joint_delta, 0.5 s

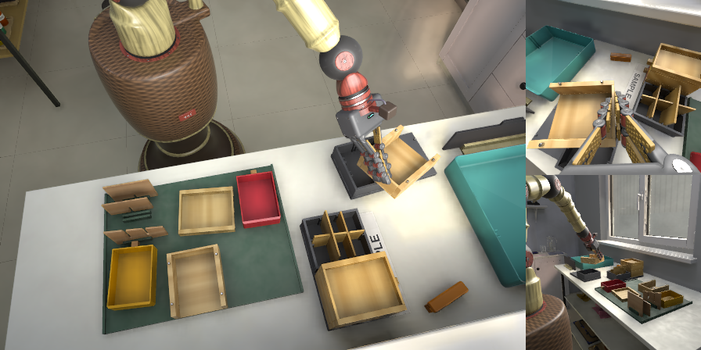R joints -23 6 59 62 133 -15 58, 773 252 162, 67 7 -74, 11 -99 0, 5. Torso joints 162. Camera 939 -174 853, -40 25 -88, 55 84 -1

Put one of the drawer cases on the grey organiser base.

R520723099753345671516495 T502
